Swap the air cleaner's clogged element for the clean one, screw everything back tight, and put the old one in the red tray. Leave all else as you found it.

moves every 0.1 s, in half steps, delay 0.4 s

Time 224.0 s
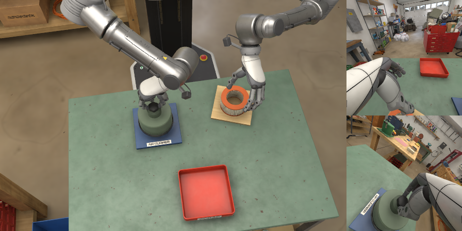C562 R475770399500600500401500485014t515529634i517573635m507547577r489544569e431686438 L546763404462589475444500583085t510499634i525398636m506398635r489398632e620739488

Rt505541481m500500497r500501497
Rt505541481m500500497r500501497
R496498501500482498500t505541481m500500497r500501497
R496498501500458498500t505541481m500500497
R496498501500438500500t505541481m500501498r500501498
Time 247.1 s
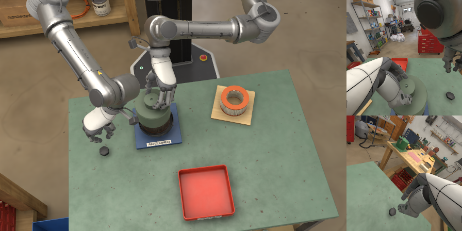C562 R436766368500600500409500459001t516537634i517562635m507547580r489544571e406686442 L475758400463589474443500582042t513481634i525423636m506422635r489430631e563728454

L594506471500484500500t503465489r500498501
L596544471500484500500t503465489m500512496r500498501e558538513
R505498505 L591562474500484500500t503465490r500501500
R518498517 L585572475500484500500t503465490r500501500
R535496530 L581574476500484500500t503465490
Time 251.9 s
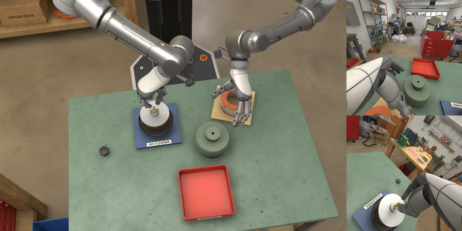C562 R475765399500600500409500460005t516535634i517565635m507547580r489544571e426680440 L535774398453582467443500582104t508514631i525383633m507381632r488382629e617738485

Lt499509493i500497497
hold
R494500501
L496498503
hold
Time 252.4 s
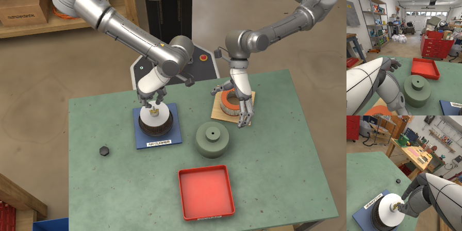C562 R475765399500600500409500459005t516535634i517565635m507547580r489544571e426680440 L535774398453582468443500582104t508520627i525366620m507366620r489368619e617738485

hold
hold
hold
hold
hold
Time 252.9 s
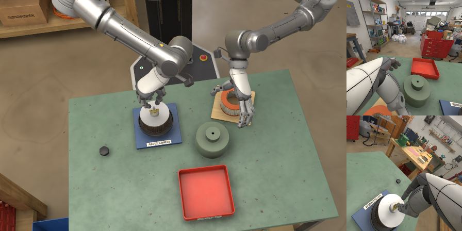C562 R475766399500600500409500459005t516535634i517565635m507547580r489544571e426680440 L535774398453582468443500582104t508520627i525366619m507365620r489365616e617738484

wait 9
R498498502500532500500
R498498502500562500500
R500500502500576500500
R500500502500576500500e541524490
R498500502500576500500e539518492
R498498502500572500500 Le498512500
R496500503500554500500
R496506501500536500500
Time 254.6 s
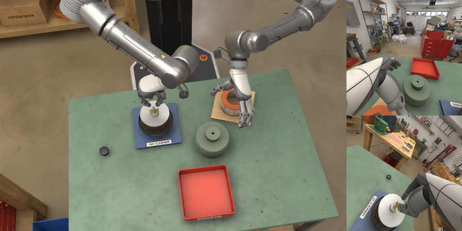C562 R475766399500600500400500501005t516535634i517565635m507547580r489544571e430684438 L535774398453582468443500582104t508520627i525366619m507365620r489365616e617738484

R498508500500530500500
R498510502500532500500
R498512502500536500500
R498514502500536500500
R498518502500530500500
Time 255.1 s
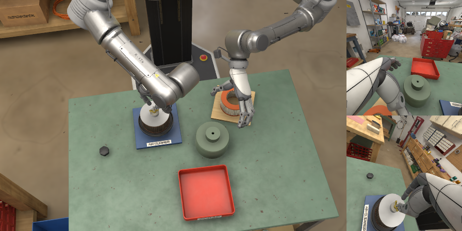C562 R475766399500600500413500550005t516535634i517565635m507547580r489544571e435689437 L535774398453582468443500582104t508520627i525366619m507365620r489365616e616739485

R498522502500524498500
R499528504500514498500
R498530502
R498520502
hold
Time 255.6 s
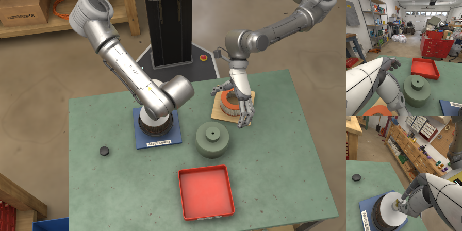C562 R475771399499600500432500573005t516535634i517565635m507547580r489544571e435695435 L535774398453582468443500582104t508520627i525366619m507365620r489365616e616739485

hold
hold
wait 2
R498500502500466500500i500501500
R498500502500432500500e522474508
R501496504500422500500
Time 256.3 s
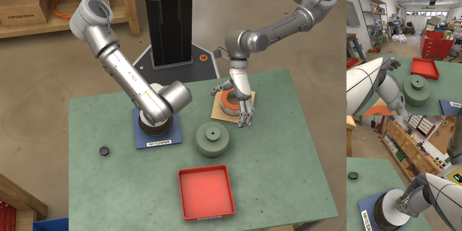C562 R475776399500600500435500576005t516535634i517566636m507547580r489544571e434699434 L535774398453582468443500582104t508520627i525366619m507365620r489365616e616739485

R501496504500426500500
R498498502500416500500i500499500
R496498503500404500500i500497500
R496498503498396500500i500496499
R496498503498394500500t500501500e467454519
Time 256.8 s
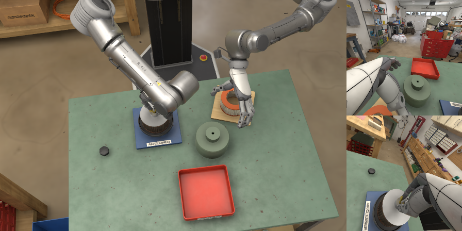C562 R475776399500600500409500541006t516535634i517568636m507547580r489544571e436694435 L535774398453582468443500582104t508520627i525366619m507365620r489365616e616739485

R498496502500394500500i500497499
R498496502500402500500
R498498502500438500500t500502499
hold
R500498502500498498500
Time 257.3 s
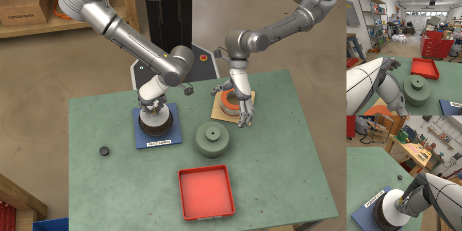C562 R475776399500600500411500454006t516534635i517566636m507547580r489544571e430683439 L535774398453582468443500582104t508520627i525366619m507365620r489365616e616739485

hold
hold
hold
hold
hold
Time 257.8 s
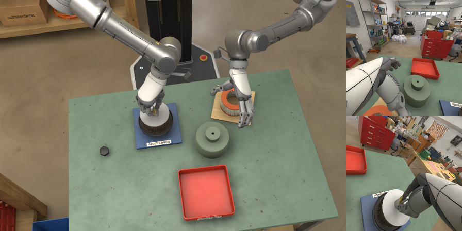C562 R475776399500600500434500425005t516535634i517566635m507547580r489544571e423679442 L535774398453582468443500582104t508520627i525366619m507365620r489365616e616739485

Rt500500501
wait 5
Rt500500499
hold
hold
hold
Ri500499499
hold
hold
hold
Rt501506499i501495499m500500499r500500499
Rt500509498i501492498m500500496r500500497
Rt500508498
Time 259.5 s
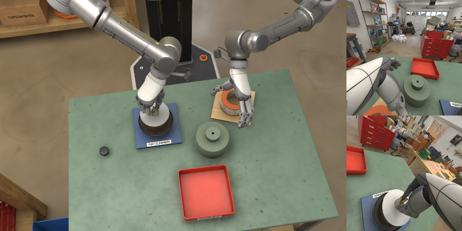C562 R475776399500600500434500425005t516535634i517566635m507547580r489544571e422679442 L535774398453582468443500582104t508520627i525366619m507365620r489365616e616739485

Rt500506498m500500497r500500497
Rt500503499i501496499m500500497r500500497
Rt499501500i500498500m500500497r500500497
Rt499501500m500500497r500501497
hold
R498498500t500501500i500499500m500500501r500500501
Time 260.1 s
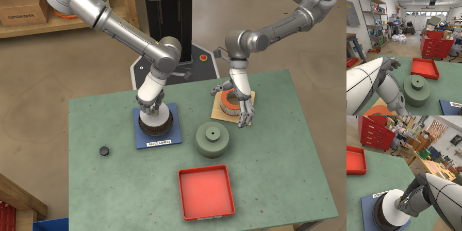C562 R475776399500600500434500425001t517539633i517564635m507548576r489544567e422679442 L535774398453582468443500582104t508520627i525366619m507365620r489365616e616739485

R495500497502500498500i500500499
R495502495504500497500t500500499i500501500
R493502495504500497500t500500499
R493502495504500497500t500500499i500502500
R493502495503500495500t500500499i500503500
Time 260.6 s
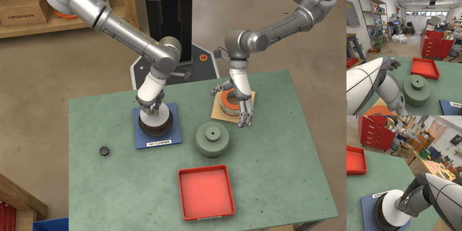C562 R475776399500600500434501425002t516537634i517564635m507548574r489544565e422678442 L535774398453582468443500582104t508520627i525366619m507365620r489365616e616739485

R493502495503500495500t500497500i500507500m500500501r500500501
R493502493504500497500t499492500i499510501m500500502r500499503
R493502493504500497500t498488499i499512500r500499504
R493502495504500497500t497485499i499513500m499500502r500500504
R495500497504500497500t498485499i500512500m499500502
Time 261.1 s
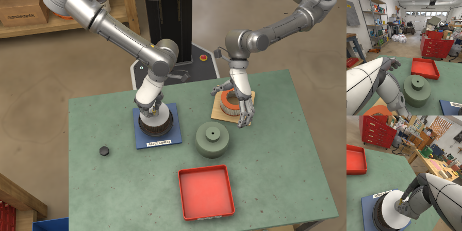C562 R474776398504600504434505425009t515532634i517566635m507548575r489544566e420680441 L535774398453582468443500582104t508520627i525366619m507365620r489365616e616739485

R495498497503500495500t499492500i500510500m500499503
R495500497503500495500m500499503
R493500497503500495500t500501501
R495500495504500497500
R495500495504498497500
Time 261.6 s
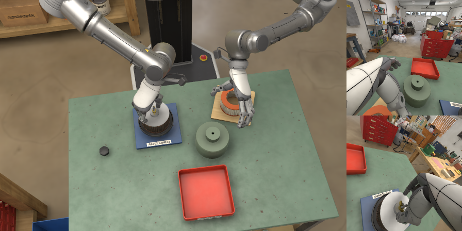C562 R473777396506600507434510425037t512513633i516585635m506548578r489544571e417681441 L535774398453582468443500582104t508520627i525366619m507365620r489365616e616739485

R492500500504488497500
R485500505502476498500
R478498500502474498500
R472498493502482498500
R474500483504490497500t500502500
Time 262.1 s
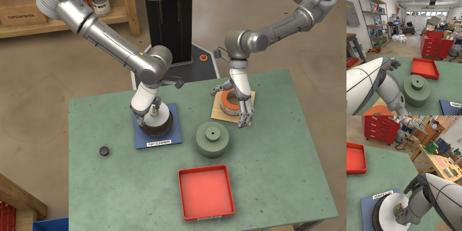C562 R472777394509599511436514425039t512513634i516589635m507547580r489544571e414683441 L535774398453582468443500582104t508520627i525366619m507365620r489365616e616739485

R481502475505496497500
R492502471505500497500t501504500
R504500471504500497500
R518498478
R528498486t501504499
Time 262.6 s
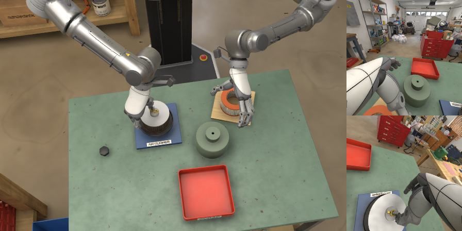C562 R467777392509598515449517416041t512510634i516589635m507547580r489544571e406684443 L535774398453582467443500582104t508520627i525366619m507365620r489365616e616739485

R532496498498500500500e535500491
R532496508496500501500
R525496522495502503500t500499500
R518496529495500503500t499497501
R504496532495500503500t499496501
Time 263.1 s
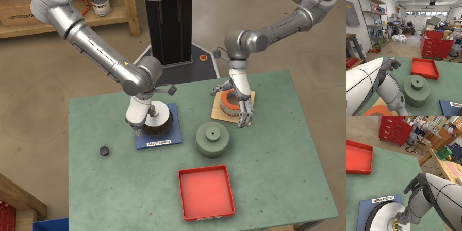C562 R470778386510598518449520416036t513516634i516589635m507547580r489544571e408687441 L535774398453582468443500582104t508520627i525366619m507365620r489365616e616739484

R495496534496500503500t499494501
R483496528t499493500
R473498520t499494500
R467500511t499495500
R467500500504500497500
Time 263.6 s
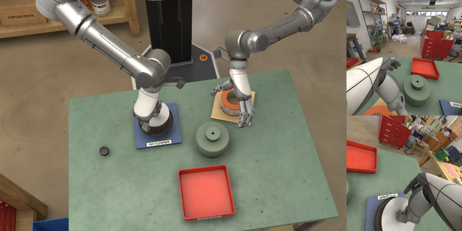C562 R475777392508599513449516416034t513517634i516589635m507547580r489544571e413684441 L535774398453582468443500582104t508520627i525366619m507365620r489365616e616739485

R477500496
Rt500502500
R498498500t501504500
Rt501505500
Rt501505500
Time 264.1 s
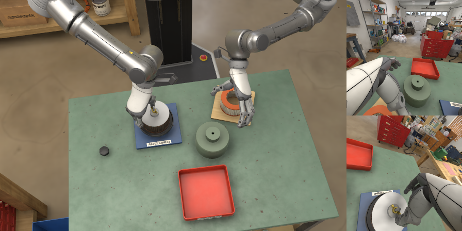C562 R468777394509599514449517416043t512508634i516589635m507547580r489544571e408683443 L535774398453582468443500582104t508520627i525366619m507365620r489365616e616739485

Rt501506500
hold
Rt501506500
hold
R495498495t501505499
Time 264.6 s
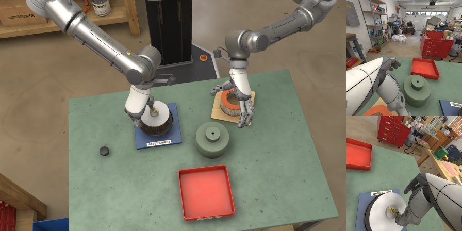C562 R468777394509599514449517416041t512510634i516589635m507547580r489544571e406683443 L535774398453582468443500582104t508520627i525366619m507365620r489365616e616739485

R489500484504500497500
R491500473505500497500
R498500470
R511500473502500498500
R523498481
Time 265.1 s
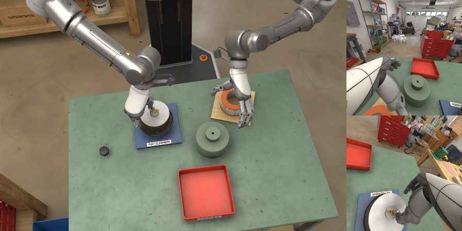C562 R467777393509599515449517416037t513514634i516589635m507547580r489544571e406683443 L535774398453582468443500582104t508520627i525366619m507365620r489365616e616739485

R529498490t500502500
R531498504496500503500
R529496515495502503500
R524496526495500503500t500498500
R512496530495500503500t499496501
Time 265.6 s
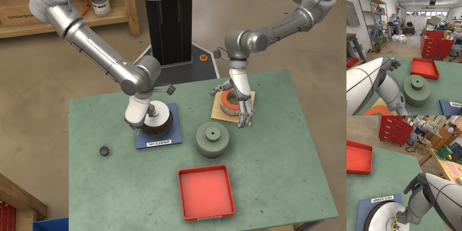C562 R469778386511598518450521416034t513517633i516589635m507547580r489544571e408686441 L535774398453582468443500582104t508520627i525366619m507365620r489365616e616739484

R500496533495500503500t499495501e509484504
R488496531t499494501
R478496525t499493500
R469500516t499494500
R464500505504500499500
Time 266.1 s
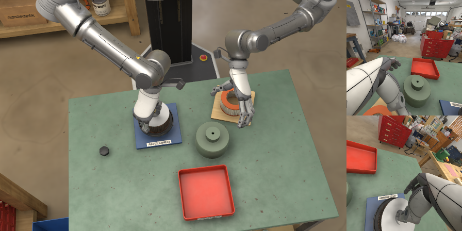C562 R475777391509599514449516416032t514520633i516589635m507547580r489544571e413685441 L535774398453582468443500582104t508520627i525366619m507365620r489365616e616739485

R468500492505500497500
R474502481505500497500
R485502475504500497500t500502500
R496500470504500497500t501504500
R509498472504500497500t501505500
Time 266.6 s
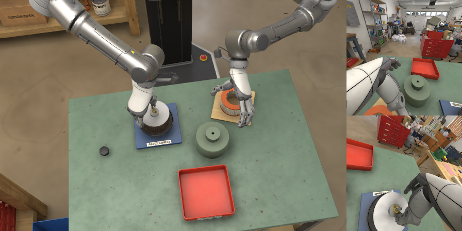C562 R469777394508599514449516416041t512510634i516589635m507547580r489544571e409682443 L535774398453582468443500582104t508520627i525366619m507365620r489365616e616739485

R518498478t501506500
R526498489498500500500t501506500
R533498500
R531496512495500503500t500503500
R525494524495500503500
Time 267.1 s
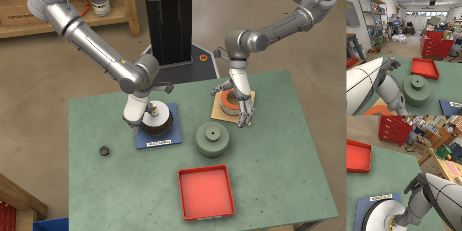C562 R468777387511598518449521416040t512511634i516589635m507547580r489544571e406686442 L535774398453582468443500582104t508520627i525366619m507365620r489365616e616739485

R516494529495500503500t500499500
R504496532495500503500t499497500
R492498532496498503500t499495500
R483496526498494500500t499496500
R478498515500484500500t499497500e477494509
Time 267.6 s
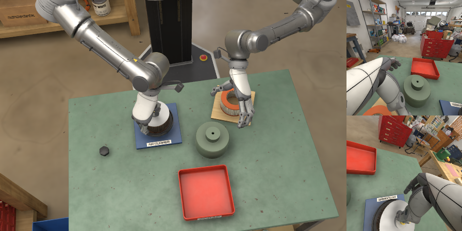C562 R474777389509598515449517416032t513519633i516589635m507547580r489544571e413685440 L535774398453582468443500582104t508520627i525366619m507365620r489365616e616739484

R478500502500474500500
R484496503495474503500
R495490513485486505500
R508488529477496509500
R518490541474500511500
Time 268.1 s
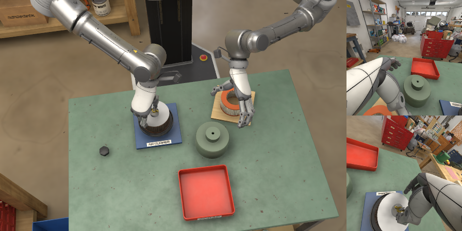C562 R472777394507599513456515411038t513514634i516589635m507547580r489544571e410682442 L535774398453582468443500582104t508520627i525366619m507365620r489365616e616739485

R517492535478502511500
R510496518
R501498506
hold
hold
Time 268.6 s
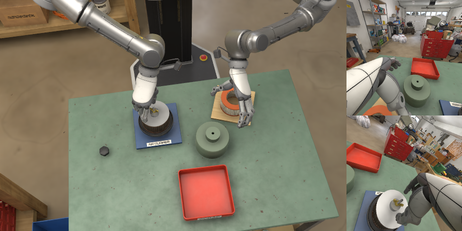C562 R472775399499600497464497407038t512513634i516589635m507547580r489544571e411677445 L535774398453582468443500582104t508520627i525366619m507365620r489365616e616739485

hold
hold
L500498502
hold
hold
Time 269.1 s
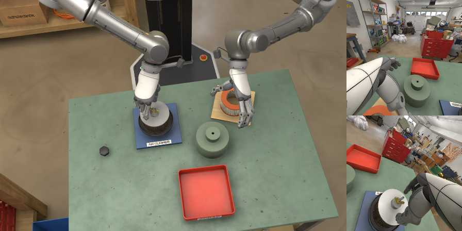C562 R473775400498600494463494407038t512513634i516589635m507547580r489544571e414676445 L535774398453582468443500582104t508520627i525366619m507365620r489365616e616739484

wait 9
R498500502498498500500t500501500i500497500
R496500503496498501500t501504500i500495500
R495500503495498503500i500495500
R495498503495498503500i500495500
R496498503496500501500i500495500
Rt500501500i500495500
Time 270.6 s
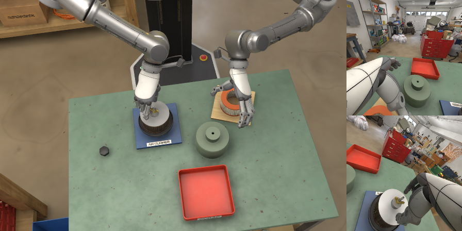C562 R473775400498600494464494407038t512513634i516588635m507547580r489544571e414676445 L535774398453582468443500582104t508520627i525366619m507365620r489365616e616739485

Rt500502500i500495500
Rt500503500i500495500
Rt501504500i500495500
Ri500495500
Rt501504501i500495500
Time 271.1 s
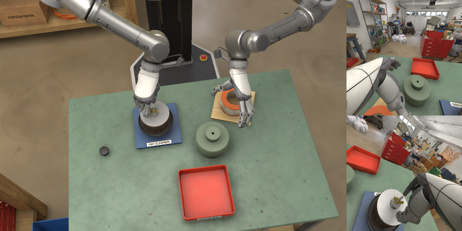C562 R472775400497600491465490407030t513517634i516580635m507547580r489544571e414675445 L535774398453582468443500582104t508520627i525366619m507365620r489365616e616739485

Ri500495500
Rt501504500i500495500
Rt501505500i500495500
Rt501505500i500495500
Rt501504500i500495500
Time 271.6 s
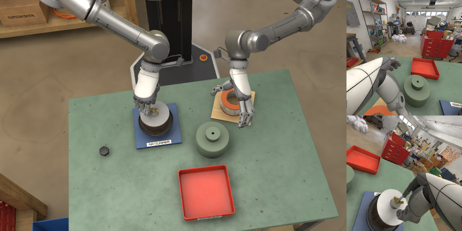C562 R472775400497600491465490407022t514522634i517574635m507547580r489544571e414675445 L535774398453582468443500582104t508520627i525366619m507365620r489365616e616739485

Rt501505500i500495500
Rt501505500i501495500
R498498502500498500500t501505500i501494500
R498498500500494500500t501504500i501494500
R498498500500494500500t501504500i501494500
